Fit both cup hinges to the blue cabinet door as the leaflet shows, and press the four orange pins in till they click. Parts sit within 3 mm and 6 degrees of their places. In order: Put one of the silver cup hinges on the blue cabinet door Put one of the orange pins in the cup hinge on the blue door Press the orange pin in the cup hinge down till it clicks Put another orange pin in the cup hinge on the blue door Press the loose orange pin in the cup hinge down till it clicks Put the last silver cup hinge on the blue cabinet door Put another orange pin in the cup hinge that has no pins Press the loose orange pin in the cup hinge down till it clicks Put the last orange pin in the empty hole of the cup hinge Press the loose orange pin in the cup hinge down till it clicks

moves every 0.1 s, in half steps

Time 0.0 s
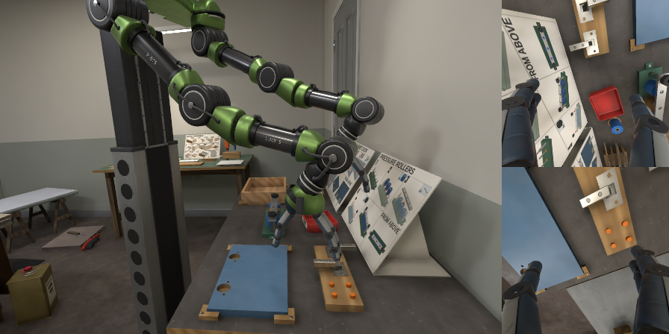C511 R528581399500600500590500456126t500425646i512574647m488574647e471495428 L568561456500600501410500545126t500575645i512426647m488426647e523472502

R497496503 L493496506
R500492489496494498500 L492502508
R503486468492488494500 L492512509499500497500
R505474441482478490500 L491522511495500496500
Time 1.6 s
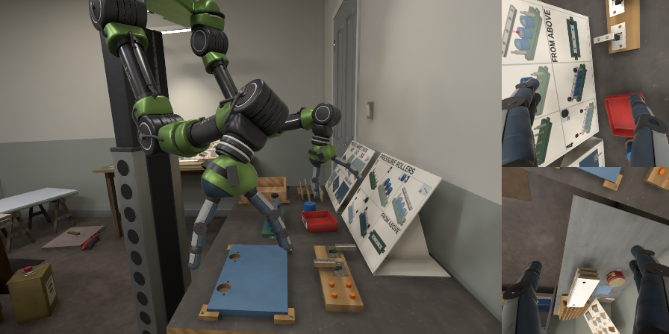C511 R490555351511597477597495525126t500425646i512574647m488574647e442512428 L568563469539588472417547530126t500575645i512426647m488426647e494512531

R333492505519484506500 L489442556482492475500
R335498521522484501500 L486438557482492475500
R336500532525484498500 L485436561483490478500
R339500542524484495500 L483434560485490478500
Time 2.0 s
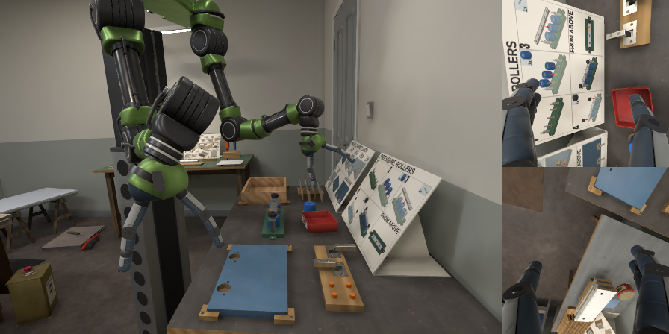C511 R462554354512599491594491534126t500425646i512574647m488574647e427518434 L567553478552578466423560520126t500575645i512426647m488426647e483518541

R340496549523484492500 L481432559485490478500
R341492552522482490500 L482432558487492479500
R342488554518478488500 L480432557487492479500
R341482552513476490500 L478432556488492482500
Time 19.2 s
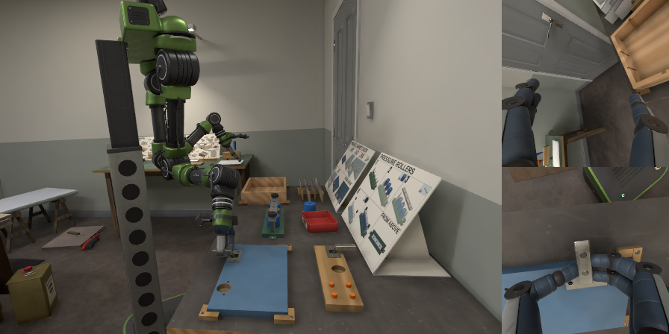C511 R476606441502600506512493599010t500485628i512513630m488513630e421551520 L485551644576551541469583453126t500575645i512426647m488426647e384554596

Rt500511494i500489494m500489493
Rt500504498i500496498m500496498
Rt500499500i500501500m500501500
Rt500498500i500502500m500502500
Rt500497500i500503500m500503500
Rt500496500i500504500m500504500
Rt500494500i500506500m500506500
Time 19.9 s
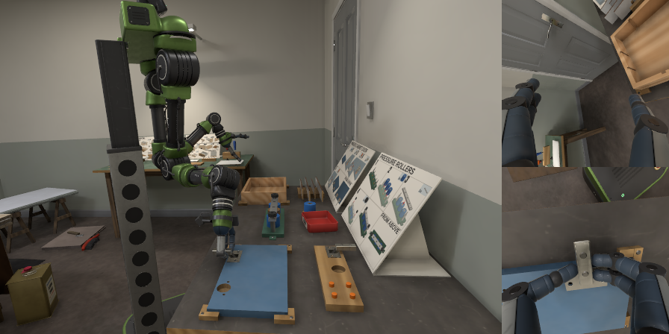C511 R476607441502600507512493599018t500482628i512517630m488517630e421551520 L485551644576551541469583454126t500575645i512426647m488426647e384554596

Rt500496501i500504500m500504500
Rt500498501
hold
R498498499
R498490499
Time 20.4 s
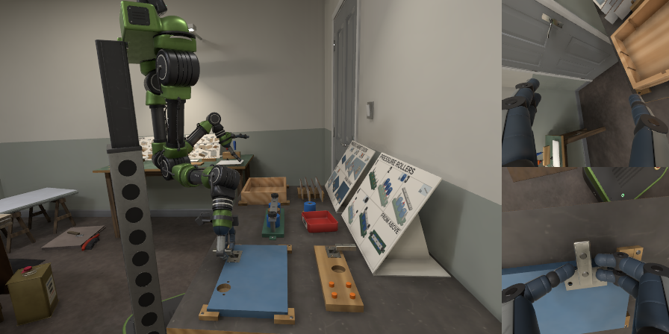C511 R476607441502600507512493599026t500478629i512520630m488521630e421551520 L485551644576551541469583454126t500575645i512426647m488426647e384554596

R498482499
R498474499
R503470497t500498500i500502500m500502500
R515464489500496500500
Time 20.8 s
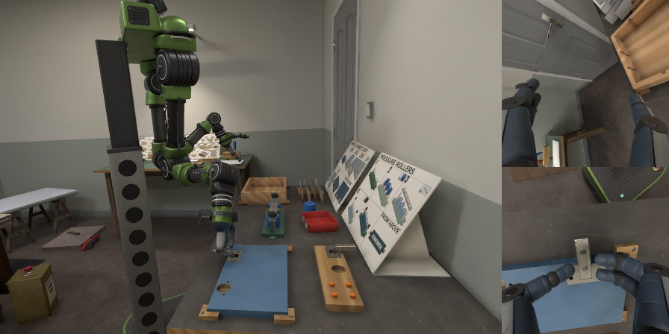C511 R476603441502600507512493599026t500477629i512521630m488521630e422551520 L485551644576551541469583454126t500575645i512426647m488426647e384554596

R534462477498494499500i500502500
R558464462498490499500m500501500
R580468449498488499500
R597472441497486501500
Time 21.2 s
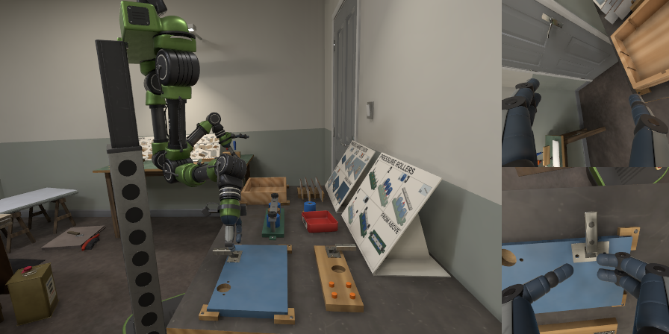C511 R484597435502600506507494600030t500476629i512523630m488523630e427553512 L485551644576551541469583453126t500575645i512426647m488426647e384554596

R604478434497484501500
R609482433497484501500
R610486432498484499500
R610490432496484498500
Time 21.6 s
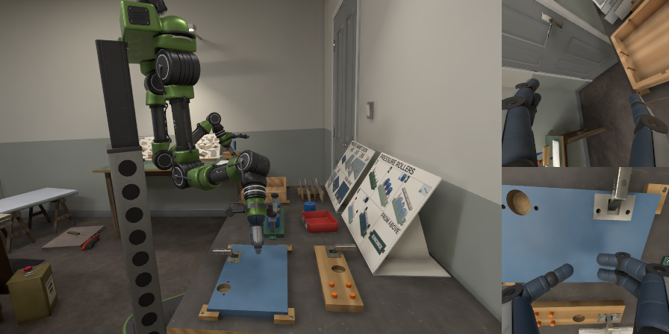C511 R503594424500600505498495600030t500476629i512523630m488523630e441554498 L485551644576551541469583454126t500575645i512426647m488426647e384554596

R610494432496484498500
R610498432496484498500
R609500433496484498500
R607502433496486498500
